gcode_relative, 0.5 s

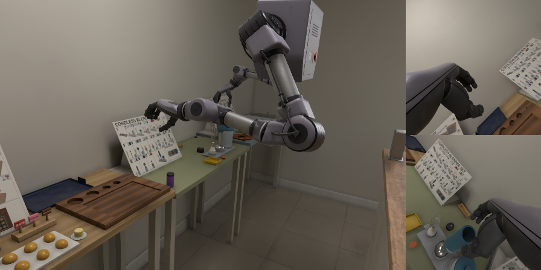R 498 -567 1098, 0 0 -100, 93 37 0, 62, tips 15 8 124, 24 85 126, 5 85 125, -14 86 122, -35 82 111. L 370 280 1144, 67 -2 -74, -72 22 -66, 40, tips 15 -19 124, 23 -74 125, 5 -75 125, -13 -75 122, -34 -75 109. Base. Camera -277 1158 1393, 45 -86 -26, -88 -48 6

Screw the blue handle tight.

T1 G91 G1 X-0.5 Y0.9 Z-64.7
T2 G91 G1 X0.0 Y0.0 Z0.0 A0.0 B0.0 C0.0 S40.3
